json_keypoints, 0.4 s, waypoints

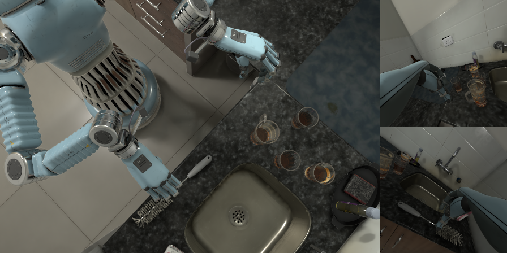R 638 -63 996, 0 2 -100, 100 0 0, 43, tips 16 58 128, 25 118 127, 6 118 127, -11 119 122, -27 122 106. L 604 303 1093, 29 -14 -94, -75 -64 -14, 35, tips 16 -61 128, 25 -112 127, 6 -114 127, -11 -116 122, -28 -119 106. Camera 696 0 1790, -14 11 -98, 67 75 -1
{"right": {"points": [637.8, -65.5, 1116.0, 606.2, -63.2, 996.0, 669.7, -63.4, 996.0], "thumb": [16.1, 57.8, 127.8], "index": [24.8, 117.5, 127.4], "middle": [6.4, 118.1, 127.3], "ring": [-11.2, 119.1, 122.4], "little": [-27.3, 121.9, 106.1]}, "left": {"points": [568.5, 320.6, 1206.7, 583.1, 285.8, 1089.6, 624.6, 321.1, 1097.1], "thumb": [16.2, -61.2, 127.6], "index": [24.8, -111.5, 126.9], "middle": [6.3, -113.9, 126.7], "ring": [-11.1, -116.2, 122.4], "little": [-27.5, -119.2, 106.2]}}

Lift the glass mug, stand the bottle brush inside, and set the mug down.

{"right": {"points": [663.8, -19.3, 1086.0, 634.6, -19.3, 966.0, 692.9, -19.2, 966.0], "thumb": [16.2, 60.3, 127.4], "index": [24.8, 118.8, 127.3], "middle": [6.4, 118.2, 127.2], "ring": [-11.3, 118.6, 122.4], "little": [-27.2, 121.7, 106.1]}, "left": {"points": [567.9, 314.8, 1157.3, 610.1, 275.1, 1048.6, 640.6, 320.2, 1058.1], "thumb": [16.2, -63.2, 126.6], "index": [24.8, -115.5, 126.8], "middle": [6.3, -115.3, 127.3], "ring": [-11.2, -115.9, 122.3], "little": [-27.5, -119.1, 106.2]}}
